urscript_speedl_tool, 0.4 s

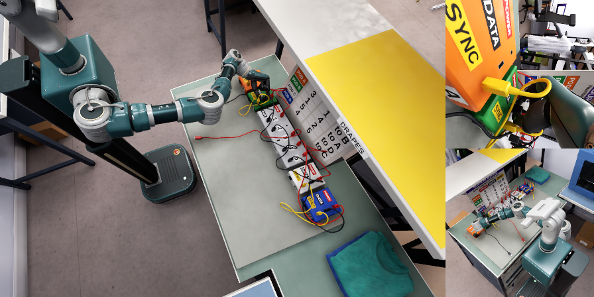R 152 834 601, 27 61 -74, 93 3 36, 5, tips 14 34 123, 15 64 127, 6 45 63, -10 43 56, -22 42 51. Base. Camera 1723, -5 92 38, 100 5 0

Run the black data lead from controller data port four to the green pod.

speedl(in_tool([0.000, 0.000, 0.000, 0.00, 0.00, 0.00]), a=5)
rq_move(224)
set_thumb([0.001, -0.014, 0.001])
set_index([-0.001, 0.009, -0.002])
set_middle([0.000, -0.004, 0.013])
set_ring([0.000, -0.005, 0.012])
set_little([0.000, -0.004, 0.011])
set_base([0.000, 0.000, 0.000])
